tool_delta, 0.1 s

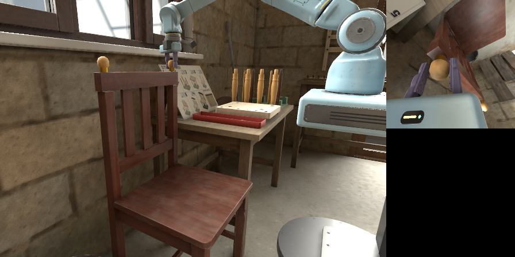R -78 -11 1006, 5 100 -5, 64 -7 -77, 43. Camera 892, 0 25 97, 100 -1 0

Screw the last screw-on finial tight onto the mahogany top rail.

R508498500500504448500
